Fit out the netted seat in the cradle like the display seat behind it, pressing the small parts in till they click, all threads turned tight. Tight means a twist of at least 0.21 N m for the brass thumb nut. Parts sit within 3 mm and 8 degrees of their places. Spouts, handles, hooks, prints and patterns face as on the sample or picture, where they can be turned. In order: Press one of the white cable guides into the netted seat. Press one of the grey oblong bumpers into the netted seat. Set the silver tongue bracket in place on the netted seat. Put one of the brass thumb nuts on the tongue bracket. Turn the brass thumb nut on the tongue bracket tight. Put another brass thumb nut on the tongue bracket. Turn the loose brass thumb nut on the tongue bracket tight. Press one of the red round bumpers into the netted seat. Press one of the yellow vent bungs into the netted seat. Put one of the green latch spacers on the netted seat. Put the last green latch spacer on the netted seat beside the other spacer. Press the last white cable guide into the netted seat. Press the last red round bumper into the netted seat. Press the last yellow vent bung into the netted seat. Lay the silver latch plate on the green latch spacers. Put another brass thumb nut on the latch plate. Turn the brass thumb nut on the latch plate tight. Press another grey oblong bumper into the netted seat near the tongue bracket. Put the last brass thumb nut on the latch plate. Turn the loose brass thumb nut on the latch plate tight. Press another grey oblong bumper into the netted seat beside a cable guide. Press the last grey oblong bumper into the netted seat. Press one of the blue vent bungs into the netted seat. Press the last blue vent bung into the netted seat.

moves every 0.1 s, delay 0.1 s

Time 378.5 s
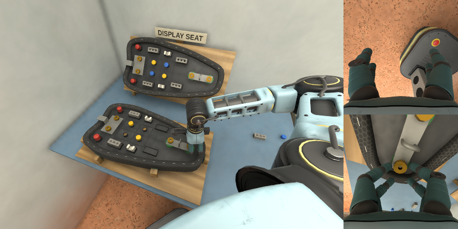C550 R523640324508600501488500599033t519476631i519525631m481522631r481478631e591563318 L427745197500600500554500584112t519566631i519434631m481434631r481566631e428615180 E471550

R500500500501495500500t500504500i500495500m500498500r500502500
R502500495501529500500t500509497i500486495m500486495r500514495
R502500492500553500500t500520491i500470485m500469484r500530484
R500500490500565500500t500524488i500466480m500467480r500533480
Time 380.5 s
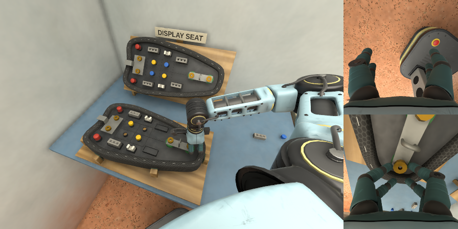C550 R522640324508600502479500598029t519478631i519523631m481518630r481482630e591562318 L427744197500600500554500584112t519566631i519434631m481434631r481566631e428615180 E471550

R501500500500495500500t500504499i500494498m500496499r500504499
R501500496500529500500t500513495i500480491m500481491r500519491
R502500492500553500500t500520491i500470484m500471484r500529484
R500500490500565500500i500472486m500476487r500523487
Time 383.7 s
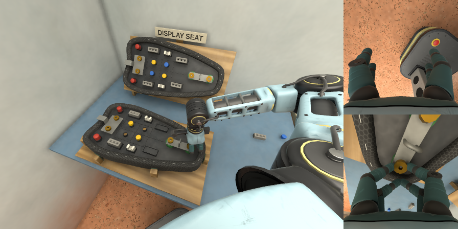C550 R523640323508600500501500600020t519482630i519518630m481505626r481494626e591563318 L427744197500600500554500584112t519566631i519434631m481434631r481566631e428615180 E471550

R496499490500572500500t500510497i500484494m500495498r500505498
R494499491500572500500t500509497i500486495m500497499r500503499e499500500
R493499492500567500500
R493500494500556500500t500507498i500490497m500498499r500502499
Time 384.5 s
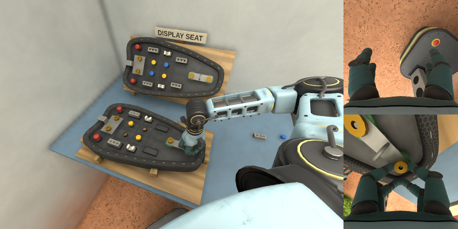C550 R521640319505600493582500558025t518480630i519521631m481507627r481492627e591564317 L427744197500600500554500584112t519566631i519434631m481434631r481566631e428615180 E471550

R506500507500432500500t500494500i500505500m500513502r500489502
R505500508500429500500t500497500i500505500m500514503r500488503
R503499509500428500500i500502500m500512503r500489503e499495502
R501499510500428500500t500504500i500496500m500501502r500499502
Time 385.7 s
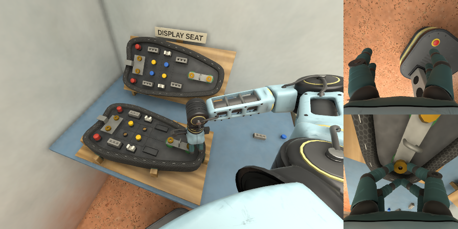C550 R522640322508600499511500599020t518482630i519518630m481506626r481495626e591564317 L427744197500600500554500584112t519566631i519434631m481434631r481566631e428615180 E471550

R496499490500573500500t500514495i500478491m500489495r500511495
R494499491500572500500i500479492m500490496r500510496
R493499492500567500500t500512496i500480492m500492496r500508496
R493499494500556500500t500509497i500486495m500494497r500506497
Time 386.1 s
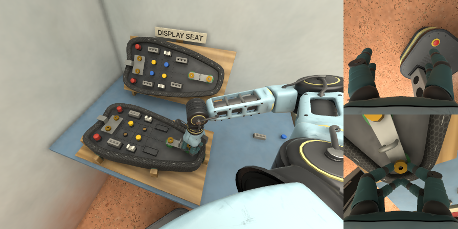C550 R521640320506600494573500568020t518482630i519518630m481506627r481495627e591563317 L427744197500600500554500584112t519566631i519434631m481434631r481566631e428615180 E471550

R497499497500524500500t500503499i500495498m500498499r500502499
R501499500500488500500t500499500i500501500m500501500r500499500
R505499503500457500500t500497500i500503500m500503500r500497500
R507499505500440500500t500495500i500504500m500505500r500495500
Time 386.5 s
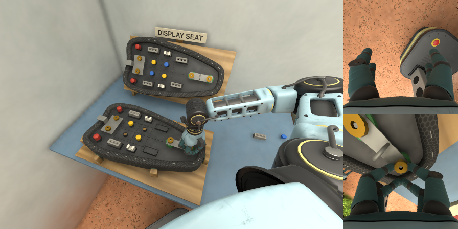C550 R520640319504600493586500551024t518480630i519520631m481507627r481493627e591564317 L427744197500600500554500584112t519566631i519434631m481434631r481566631e428615180 E471550

R506500507500432500500t500493500i500505500m500512502r500487502
R505500509500429500500t500497501i500505500m500513503r500486503e498495502
R503500509500428500500i500502500m500511503r500488503
R501500510500428500500t500504500i500496500m500501502r500499502
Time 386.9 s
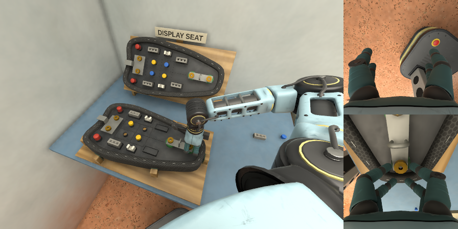C550 R522640322508600498528500596035t518475631i519525631m481518629r481481629e591564318 L427744197500600500554500584112t519566631i519434631m481434631r481566631e428615180 E471550

R500500508500433500500t500505500i500496500r500502501
R498499507500444500500t500505500i500496500r500503501
R500499502500476500500t500502500i500496500
R501499498500512500500t501500500i500499500m500501500r500499500
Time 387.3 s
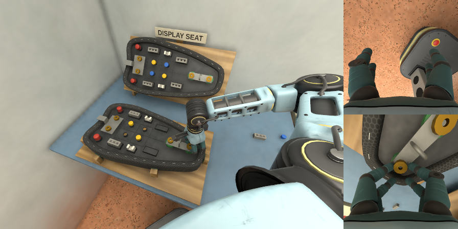C550 R522640325507600503459500591026t518479631i519522631m481518631r481481631e591563318 L427744197500600500554500584112t519566631i519434631m481434631r481566631e428615180 E471550

R502500494500543500500t500507497i500490497m500489496r500510496
R501500491500560500500t500517494i500477490m500476489r500524489
R500500489500568500500t500525488i500465480m500465479r500535479
R498499489500571499500t500525488i500465480
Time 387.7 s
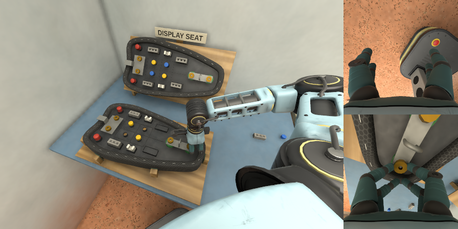C550 R523640323508600499511500599020t518482630i519518630m481505626r481494626e591564317 L427744197500600500554500584112t519566631i519434631m481434631r481566631e428615180 E471550

R496499490500573499500t500523490i500468483m500480488r500521488e499500501
R494499491500572500500t500519492i500471486m500483491r500517491
R493499493500567500500t500518493i500473487m500485492r500515492
R494499495500556500500t500513496i500480493m500489495r500511495
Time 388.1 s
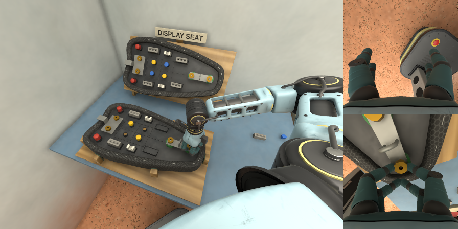C550 R521640320505600493579500561020t518482630i519518630m481505626r481494627e591564317 L427744197500600500554500584112t519566631i519434631m481434631r481566631e428615180 E471550

R497499497500524500500t500504499i500493498m500496498r500504498
R502499500500488500500t500499500i500501500m500501500r500499500
R505500503500457500500t500497500i500503500m500503500r500497500
R507500505500440500500t500495500i500504500m500504500r500496500
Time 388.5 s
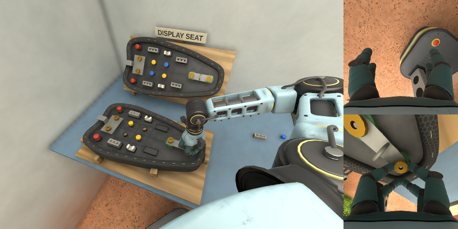C550 R521640319505600493582500557025t518480630i519521631m481507627r481492627e591564317 L427744197500600500554500584112t519566631i519434631m481434631r481566631e428615180 E471550

R506500507500432500500
R505499508500429500500t500499500m500509501r500492501e498495502
R503499509500428500500t500499500m500511502r500489502
R501499510500428500500t500503501i500496501m500507504r500493504
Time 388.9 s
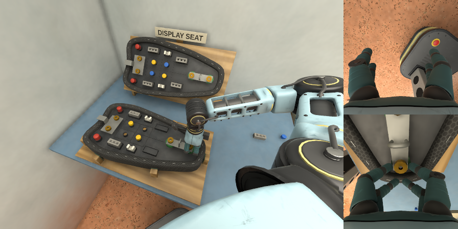C550 R523640322508600499518500598031t518477630i519524631m481515628r481485628e591563318 L427744197500600500554500584112t519566631i519434631m481434631r481566631e428615180 E471550

R499500509500433500500r500497503
R498500507500444500500t500504500i500496500
R499500503500477500500i500495498m500497499r500503499
R501499498500512500500t501514495i500479491m500480492r500520492
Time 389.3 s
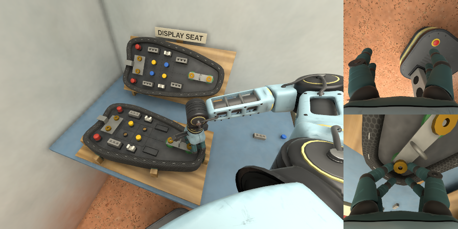C550 R522640325508600503459500591025t518479631i519520631m481518631r481482631e591563318 L427744197500600500554500584112t519566631i519434631m481434631r481566631e428615180 E471550

R502499494500543500500t501523489i500466481m500467481r500533481
R502499491500560500500t500525488i500465480m500469481r500531481
R500499489500568500500t500523490i500468483m500480488r500520488
R498499489501571500500t500520492i500471486m500484491r500516491e499500500
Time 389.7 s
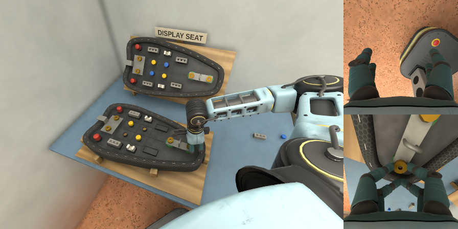C550 R523640323508600499511500599020t519481630i519517630m481505626r481495626e591564318 L427744197500600500554500584112t519566631i519434631m481434631r481566631e428615180 E471550

R496499490500572500500t500518493i500474488m500487493r500513493
R494499491500572500500t500516494i500476489m500489494r500511494
R493499492500567500500t500514495i500478491m500491496r500509496
R493499494500559500500t500513496i500479492m500492497r500508497
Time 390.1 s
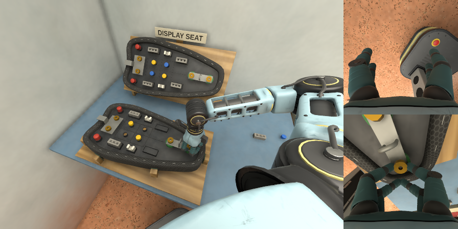C550 R521640320505600493579500561020t519481630i519518630m481505626r481494626e591564317 L427744197500600500554500584112t519566631i519434631m481434631r481566631e428615180 E471550

R495499496500541500500i500480492m500493497r500507497
Rt500511496i500482493m500494497r500506497
Rt500509498i500485495m500497499r500503499
Rt500507498i501487496m500499500r500501500
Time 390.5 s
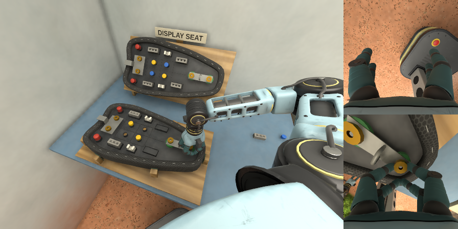C550 R520640319503600492595500530021t518481630i519518631m481506627r481494627e591565317 L427744197500600500554500584112t519566631i519434631m481434631r481566631e428615180 E471550

Ri501489497m500501501r500499501
Rt500505499i501491498m500503501r500497501
R501499499500492500500t500503499i500496499m500501500r500499500
R503499500500478500500t500501500i500499500m500499500r500501500
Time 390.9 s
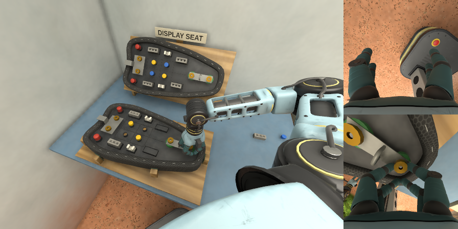C550 R520640319503600492595500530022t519481631i519519631m481508628r481492628e591565317 L427744197500600500554500584112t519566631i519434631m481434631r481566631e428615180 E471550

R505500502500461500500t500498500i500502500m500501500r500499500
R506500504500446500500t500496500i500504500m500503500r500497500
R507500506500436500500t500493500i500506499m500511501r500489501e498496502
R506499508500431500500t500495500m500513502r500487502
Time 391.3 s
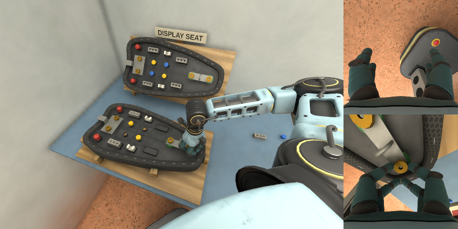C550 R521640320507600494566500575030t519477631i519523631m481511628r481489628e591564317 L427744197500600500554500584112t519566631i519434631m481434631r481566631e428615180 E471550

R504499509500429500500t500499500i500502500m500512502r500488502
R502500509500428500500m500508502r500492502
R501500509500432500500t500501500m500505501
R500500508500439500500r500497501
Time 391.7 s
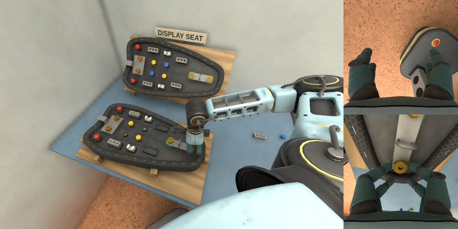C550 R523640323508600501493500600034t519475631i519525631m481523631r481477631e591564318 L427744197500600500554500584112t519566631i519434631m481434631r481566631e428615180 E471550

R499499506500454500500
R499499503500473500500m500501500
hold
hold
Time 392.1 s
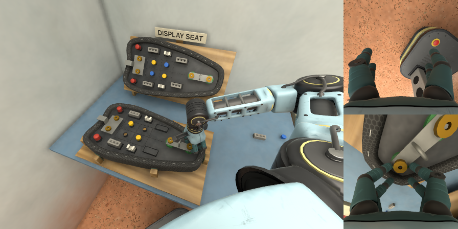C550 R522640325508600504455500589034t519475631i519525631m481524631r481476631e591563318 L427744197500600500554500584112t519566631i519434631m481434631r481566631e428615180 E471550

hold
hold
R500500499500498500500
R500500500500496500500t500506500i500494500m500495500r500505500
R500500500500496500500t500510500i500489500m500490500
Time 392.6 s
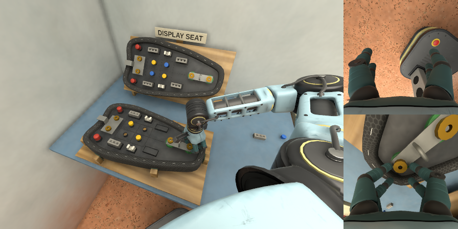C550 R522640325507600504453500588032t519477631i519524631m481524631r481476631e591563318 L427744197500600500554500584112t519566631i519434631m481434631r481566631e428615180 E471550

Rt500505500i500495500m500494500r500505500
R500500499t500499500i500494500m500496500r500505500
Ri500500499m500497500r500505500
Rt500502499i500497499m500499500r500501500
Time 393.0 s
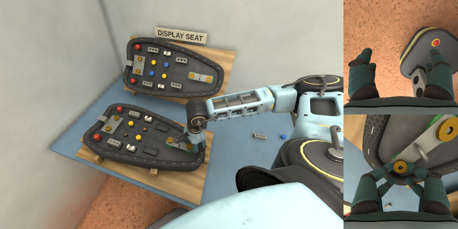C550 R522640325507600504451500587024t519479631i519519632m481517631r481482631e591563318 L427744197500600500554500584112t519566631i519434631m481434631r481566631e428615180 E471550

Rt500519493i500475489m500478490r500522490
Rt500532483i500457471m500460472r500540472
Rt500539474i500449454m500455457r500545457
R501499499500505500500t500537476i500450456m500464466r500536466
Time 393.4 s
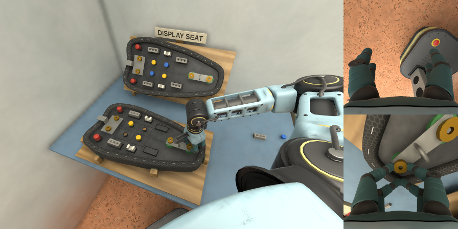C550 R522640325507600504451500587019t519482630i519517631m481504626r481495626e591563318 L427744197500600500554500584112t519566631i519434631m481434631r481566631e428615180 E471550

R501499498500512500500m500465468r500535468
R501499496500525500500t500535478i500450457
R502499495500535500500
R501499495500535500500
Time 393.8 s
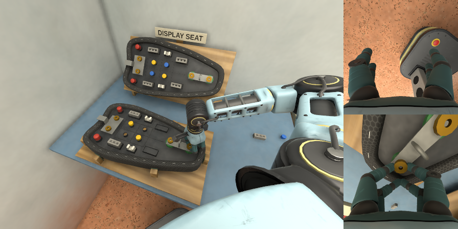C550 R523641324508600503466500594018t519483630i519517631m481504626r481495626e591564318 L427744197500600500554500584112t519566631i519434631m481434631r481566631e428615180 E471550

R501499495500529500500i500451458m500466469r500535469
R500499496500523500500e500498501
R500499496500521500500e499498501
R500499497500521500500e500497501
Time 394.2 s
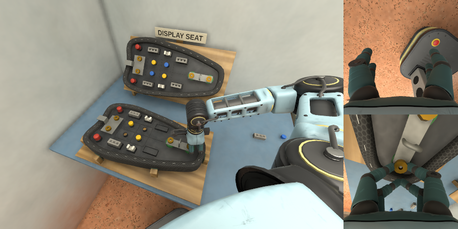C550 R523640323509600500498500600018t518483630i519517631m481504626r481495626e591564318 L427744197500600500554500584112t519566631i519434631m481434631r481566631e428615180 E471550

R500499497500521500500
R500499497500521500500
R500499496500521500500
R499499497500521500500
